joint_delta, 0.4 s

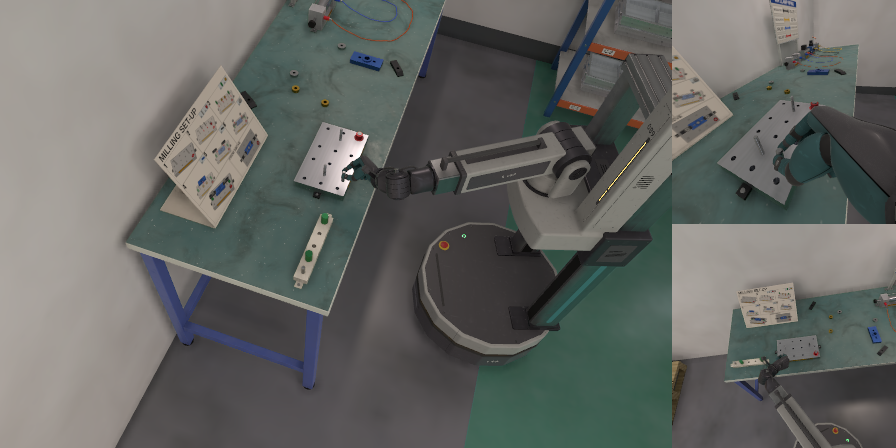R joints -15 88 48 -56 -72 142, 696 1 91, 72 -11 -68, -16 -99 0, 0, tips 16 41 121, 17 62 122, 7 32 70, -8 29 64, -17 31 56. Torso joints 590. Base. Camera 833 1075 1415, -7 -55 -83, -100 1 7

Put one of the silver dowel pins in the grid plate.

R585490519509574459500t502516493i501482494m500500500r500500498l501500501 B500500500
